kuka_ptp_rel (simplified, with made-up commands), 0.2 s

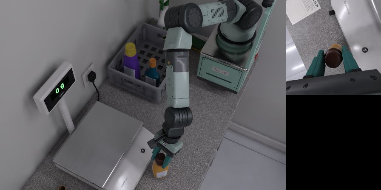R joints -62 61 41 86 -73 38 -118, 42 605 139, 9 36 -93, 97 -24 0, 41. Camera -171 1100 1334, 28 -50 -82, -88 -48 -1

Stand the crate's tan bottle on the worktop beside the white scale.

GRIP(78.4)
